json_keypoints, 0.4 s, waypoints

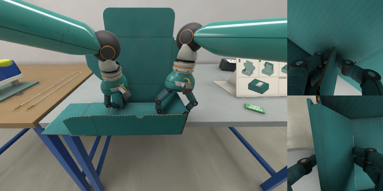R 485 -103 809, -14 9 -99, 2 100 9, 58, tips 0 -35 139, 12 37 140, -12 43 147. L 548 101 799, 27 3 -96, -62 77 -15, 0, tips 0 7 143, 12 -8 144, -12 -6 145. Base. Head 0 32. Camera 196 0 1060, 85 0 -52, 0 -100 0
{"right": {"points": [501.6, -113.5, 927.6, 484.6, -141.6, 805.7, 486.2, -63.8, 812.6], "thumb": [0.0, -35.3, 138.6], "index": [11.5, 37.2, 140.4], "middle": [-11.5, 42.7, 146.6]}, "left": {"points": [515.3, 97.2, 914.2, 541.9, 108.6, 797.3, 554.4, 93.3, 800.4], "thumb": [0.0, 7.1, 142.7], "index": [11.5, -7.7, 143.9], "middle": [-11.5, -6.5, 145.3]}, "base": [0.0, 0.0, 0.000], "head": [0.000, 0.551]}

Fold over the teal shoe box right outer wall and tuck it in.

{"right": {"points": [510.9, -111.4, 925.2, 487.7, -144.4, 805.7, 488.4, -67.0, 809.4], "thumb": [0.0, -35.5, 138.6], "index": [11.5, 36.0, 141.0], "middle": [-11.5, 41.7, 146.6]}, "left": {"points": [514.5, 98.1, 896.5, 539.7, 110.7, 779.4, 552.3, 95.0, 782.2], "thumb": [0.0, -3.7, 138.2], "index": [11.5, 2.6, 141.6], "middle": [-11.5, 3.6, 141.0]}, "base": [0.0, -0.1, 0.000]}
